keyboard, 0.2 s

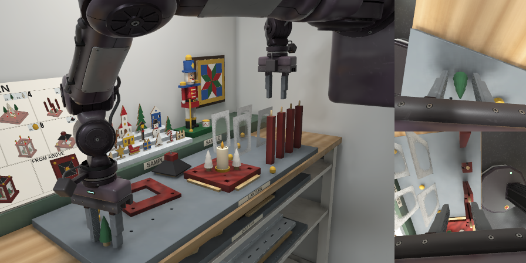R 250 163 1047, 0 100 -1, 76 -1 -65, 40. L -189 357 563, 0 100 0, -90 1 43, 44. Base. Camera 391, -1 26 97, 100 3 0

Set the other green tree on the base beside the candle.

L> x23
